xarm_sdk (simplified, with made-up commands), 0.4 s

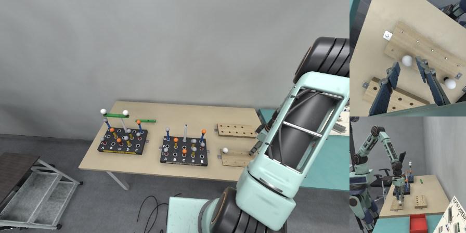R 405 -291 71, -1 0 -100, -70 72 1, 45. Base. Camera -1 141 758, 67 5 -74, 7 -100 0
arm.set_servo_cartesian([404.9, -291.0, 70.6, 179.7, -0.3, -135.8])
arm.set_gripper_position(278)
base.move(0.0, 0.0, 0.0)

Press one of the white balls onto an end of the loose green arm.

arm.set_servo_cartesian([403.9, -291.8, 41.0, 179.8, -0.2, -135.8])
base.move(-0.1, 0.2, 0.0)
